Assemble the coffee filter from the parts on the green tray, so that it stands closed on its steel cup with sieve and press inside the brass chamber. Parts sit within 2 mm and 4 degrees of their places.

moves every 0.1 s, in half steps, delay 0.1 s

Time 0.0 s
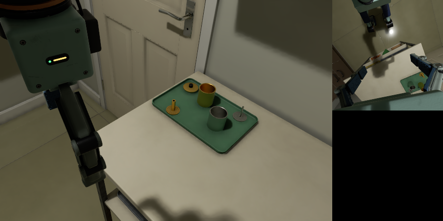C543 R472568309500600500445500583138e408522254

hold
B504501502
B514504508
B527509516
B540514524
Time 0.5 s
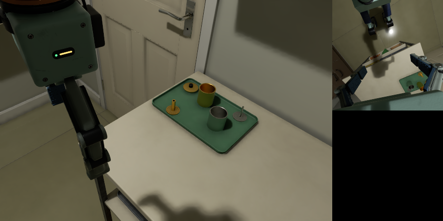C543 R474568315500600500443500582138e411522259

B549517529
B555519532
B556520533
B556520534
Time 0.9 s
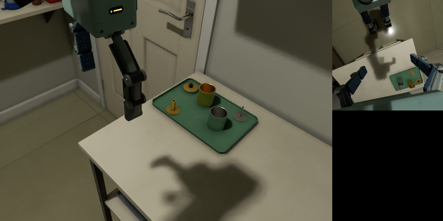C543 R482568343500600500436500576138e424522280

B552518531
B543515526
B532511519
B520507512
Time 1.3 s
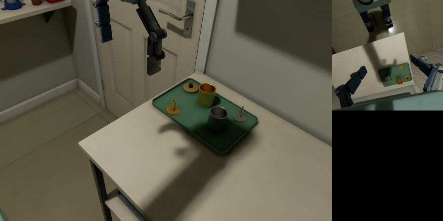C543 R485568367500600500429500571138e433522300

hold
hold
hold
hold
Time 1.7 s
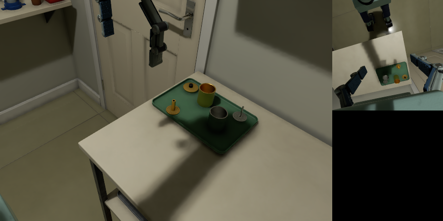C543 R485568369500600500429500570138e434522301

hold
hold
R512510513500500500460
R526524527502500500460
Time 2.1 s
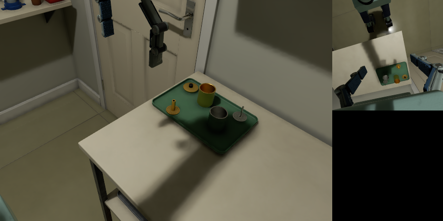C543 R486569370500600500429500570138e434523302

R540538545502500498460
R550546554503500495460
R557550561505500495463
R561554562505500495500
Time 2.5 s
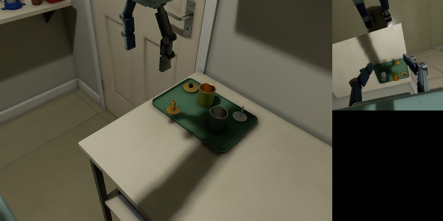C543 R497579381502600502429500570089e443526310

R559554565505500493500
R559554565507500493500
R561554564509500493500
R561554564509500493500
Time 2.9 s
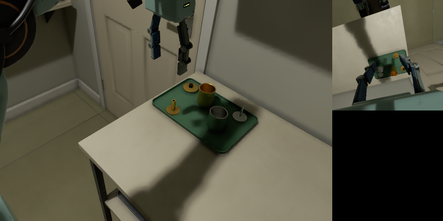C543 R510591395506600506429500570081e453532320

R559552565507500493500
R559552565507500493500
R561554564507500493500
R561556564507500493500
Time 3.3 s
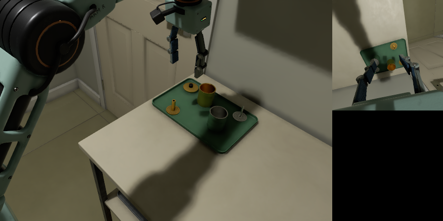C543 R523602409510599510429500570081e463542331

R559556563507500493500
R557558561507500493500
R552564556
R545566546503500495500
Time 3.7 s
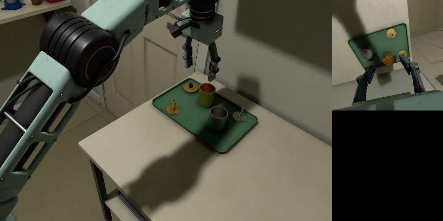C543 R534616421513598513429500570081e471557343

R531560532
R514544516
R505526505
R502514500
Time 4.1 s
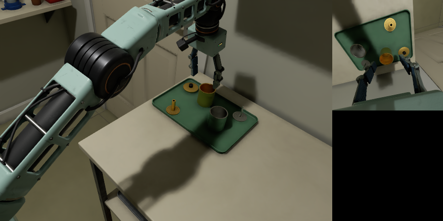C543 R539626426514598514429500570081e474564347

hold
R500500500
hold
hold
R510514503504500497500
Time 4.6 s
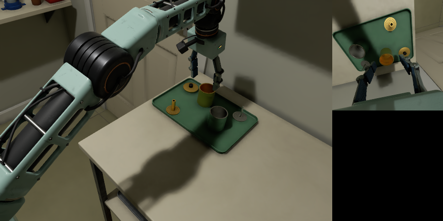C543 R539627426515598515429500570081e474564346

R519528507505500495500
R517534506505500495500
R510536503503500495500
R506536499
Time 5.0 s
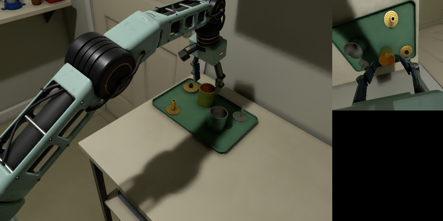C543 R542634427518597518429500570081e475563345

R502534502502500500500
R500526502
R500512500
hold
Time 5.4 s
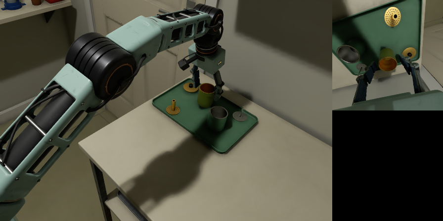C543 R542639427518597519429500570081e475563345

hold
R500500500
hold
R500500500500500500484
R498500500
R498502500
hold
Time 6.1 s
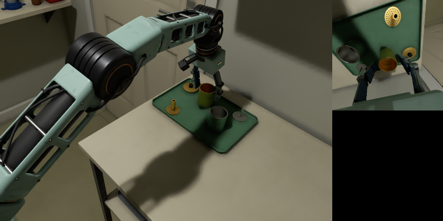C543 R542639427518597519429500570068e475563345

hold
R500500498500500500484
hold
hold
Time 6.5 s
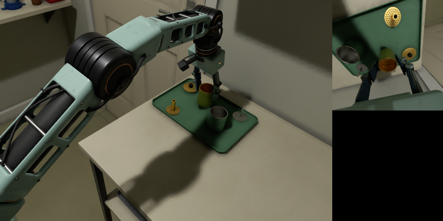C543 R542639427518597519429500570058e475563345

hold
hold
hold
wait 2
R500480500
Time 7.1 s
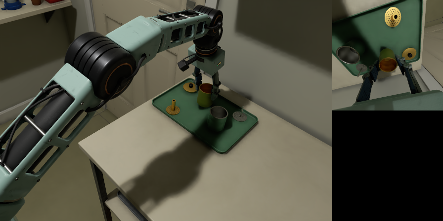C543 R542639427518597519429500570057e475563345

R501458496
R502432486
R506420471
R511426446
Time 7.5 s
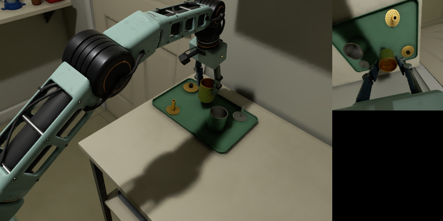C543 R543629425518597519429500570057e474559342

R518442423
R520464410
R518484413
R515500433
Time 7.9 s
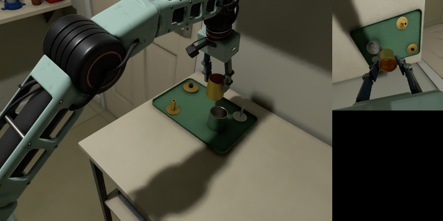C543 R546618408518596519429499570057e472547329

R510508454
R505512477
R503508492
R500504500
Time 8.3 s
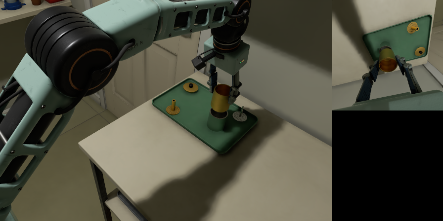C543 R548619399518597519429499570057e472545325

hold
hold
hold
hold
R500512498
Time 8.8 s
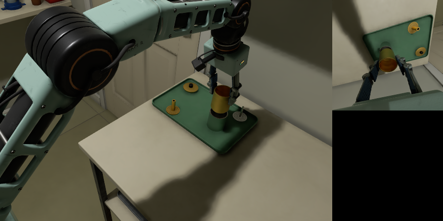C543 R548620400518597519429500570057e472545326

R502522498
R502522498
R500516500
R500514500
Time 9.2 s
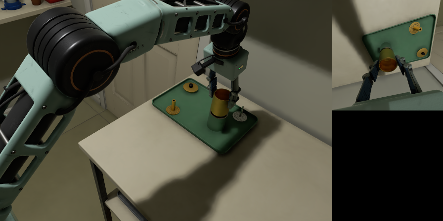C543 R548624399518597519429500570057e472545326

R500510500
R500504500
hold
hold
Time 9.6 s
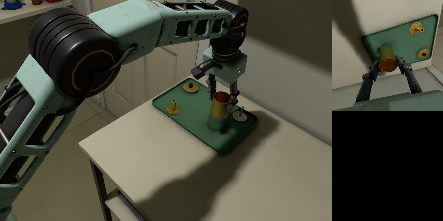C543 R548626399518597519429500570057e472545326

R500500500500500500515
hold
hold
hold
hold
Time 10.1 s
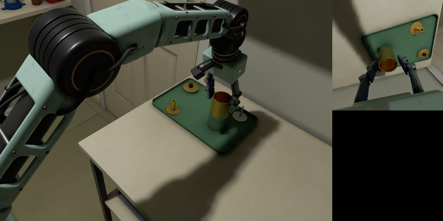C543 R548626399518597519429500570072e472545326

hold
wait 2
R500468500
R502438502
R515430508502500498500
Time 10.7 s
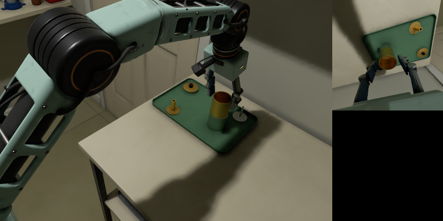C543 R549619399518597519429500570072e472545326

R535444519503500495460
R561472530505500493460
R576506538509500493460
R576540538511500490463
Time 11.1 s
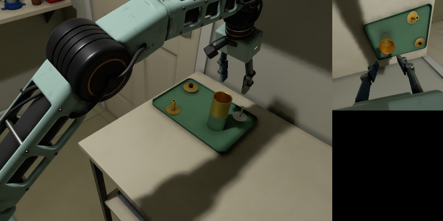C543 R560612405522595523429500570052e479554331

R567562533511500488500
R548574524509500491500
R532584516507500493500
R517580508
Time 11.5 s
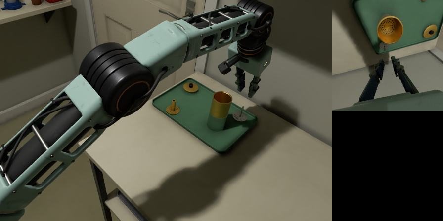C543 R571627411527592528429500570027e484562334

R506570503
R502554500
R500540500
R500526500
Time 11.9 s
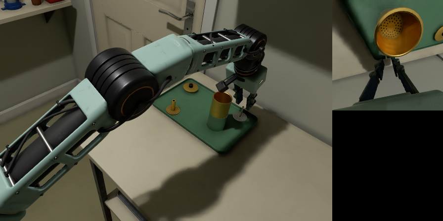C543 R571639411528591529429500570027e485564334

R500514500e505502491
hold
hold
hold
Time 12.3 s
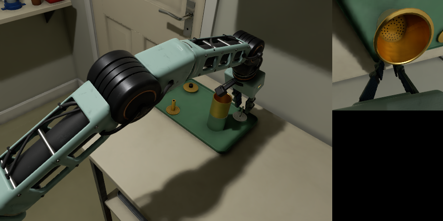C543 R572641411528591529429500570027e486564333

R500492500
R500482500
R500474500
R500472500
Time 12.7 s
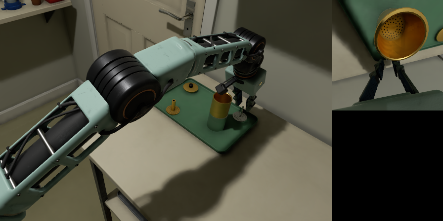C543 R572638411528591529429500570027e486564333

R500476500
R500484500
hold
R500502502
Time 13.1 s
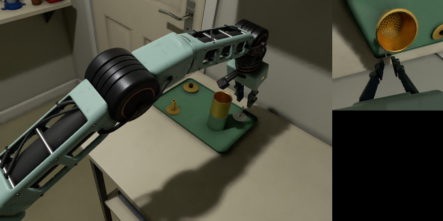C543 R572634411528591529429500570027e486563333

hold
hold
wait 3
R500498498
R500496498
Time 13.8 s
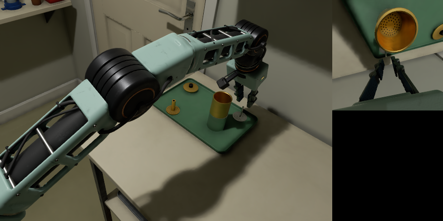C543 R572635411528591529429500570027e486563333

hold
R500502500
R500504500
hold
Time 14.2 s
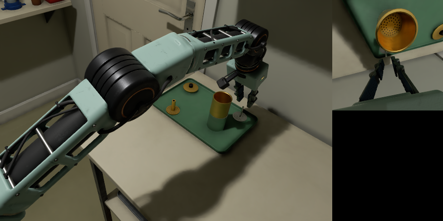C543 R572635411528591529429500570027e486563333

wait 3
R500498502
R502496502
R500498500
R500504498
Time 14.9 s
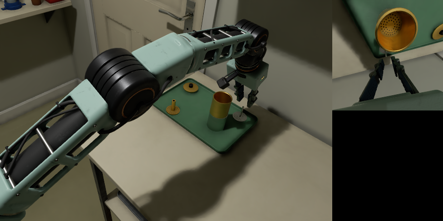C543 R572634411528591529429500570027e486563333

R500504500
hold
hold
hold
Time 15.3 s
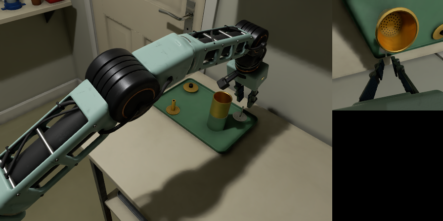C543 R572635411528591529429500570027e486563333

R500498500
R500496500
hold
R500502500
R500504500
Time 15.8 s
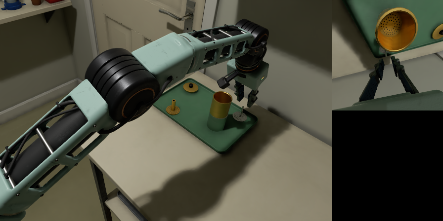C543 R572634411528591529429500570027e486563333

hold
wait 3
R500498500
R500496498
hold
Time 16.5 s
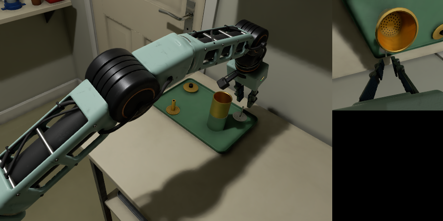C543 R572634411528591529429500570027e486563333

R500502500
hold
R500504500
hold
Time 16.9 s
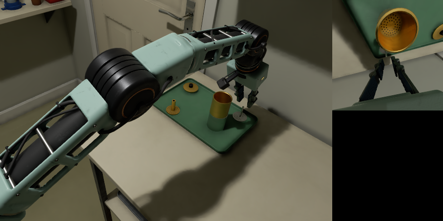C543 R572635411528591529429500570027e486563333

R500500500
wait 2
R500496500
R500494500
R500498500
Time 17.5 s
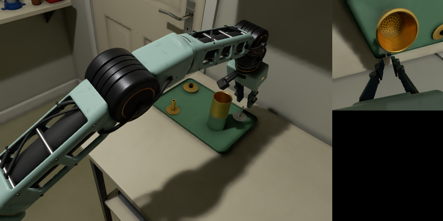C543 R572634411528591529429500570027e486563333

R500504500
hold
R500502500
hold
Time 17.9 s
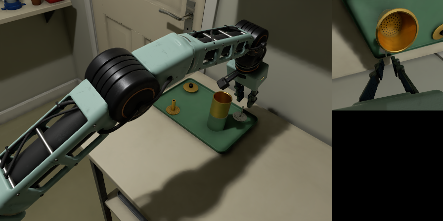C543 R572635411528591529429500570027e486563333

hold
R500512500
R500524500
R500528498
R500524498
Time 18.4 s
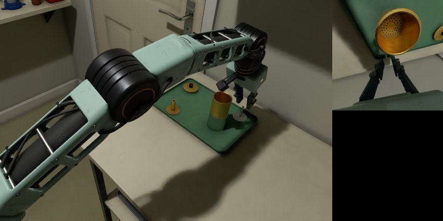C543 R572638411528591529429500570027e486564333

R500516500
R500512500
hold
hold
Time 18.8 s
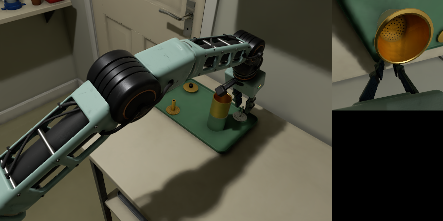C543 R572641411528591529429500570027e486564333

hold
hold
R500500500500500500473
hold
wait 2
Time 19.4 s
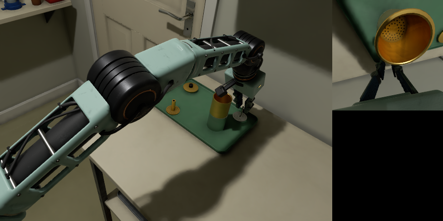C543 R572641411528591529429500570009e486564333

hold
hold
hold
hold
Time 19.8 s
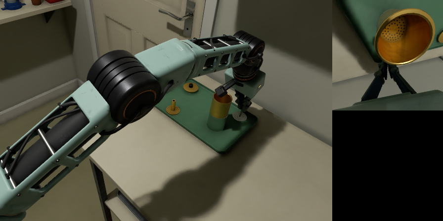C543 R572641411528591529429500570004e486564333

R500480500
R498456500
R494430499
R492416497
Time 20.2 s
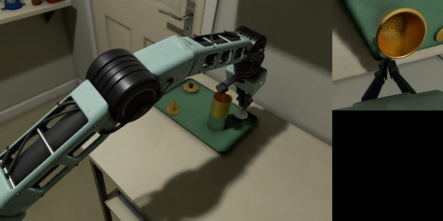C543 R571635411528591529429500570006e485562332

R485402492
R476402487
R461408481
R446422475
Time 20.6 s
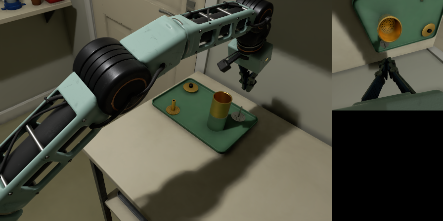C543 R567614409529591529429500570000e479554329

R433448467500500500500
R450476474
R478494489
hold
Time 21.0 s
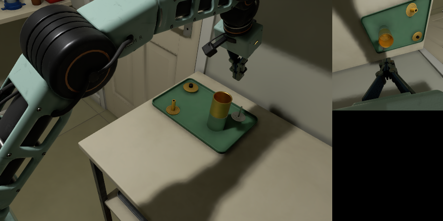C543 R556604403529591530429500570000e471542323

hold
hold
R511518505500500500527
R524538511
